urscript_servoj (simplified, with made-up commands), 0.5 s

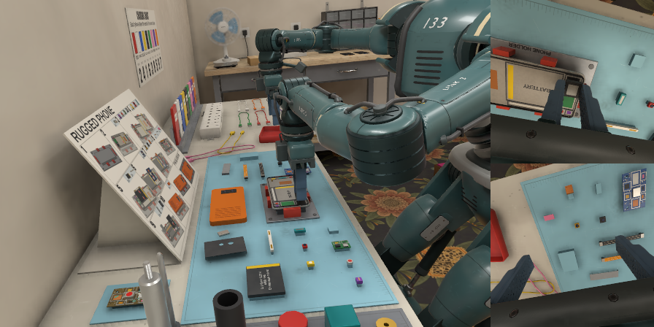R joints 89 66 -84 116 -88 95 -130, 401 -286 133, 0 0 -100, 0 100 0, 110. L joints 74 29 -83 111 77 -94 81, 388 67 52, 0 0 -100, 0 100 0, 21. Torso joints 304. Base. Camera 497 817 408, 0 -94 -35, -100 3 -9
right: servoj([1.5514, 1.1498, -1.4643, 2.0279, -1.5386, 1.6540, -2.2626])
right: rq_move(0)
left: servoj([1.2990, 0.5020, -1.4526, 1.9384, 1.3432, -1.6395, 1.4112])
left: rq_move(207)
set_torso([0.304])
set_base([0.000, 0.000, 0.0000])

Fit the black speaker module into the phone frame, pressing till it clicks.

left: servoj([1.2814, 0.5018, -1.4651, 1.9342, 1.3214, -1.6247, 1.4092])
left: rq_move(212)
set_base([0.000, 0.000, -0.0001])
